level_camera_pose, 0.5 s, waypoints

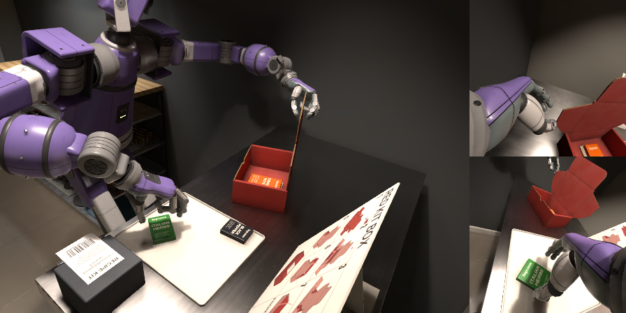R -153 499 563, 1 100 0, 92 -1 38, 72, tips 15 3 124, 24 90 126, 7 91 126, -10 40 66. L 252 375 957, -16 64 -75, -98 0 20, 26, tips 15 -27 124, 24 -67 125, 6 -67 125, -10 -40 66. Base. Camera 558, 3 50 86, 100 -5 0
R462625391501600500592499538072t500500500i500500500m500500500r500500500 L563594489484564425402500520026t500500500i500500500m500500500r500500500 B500500500

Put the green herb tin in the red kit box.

R461635391501600500592499538072t500501500i500499500m500498500
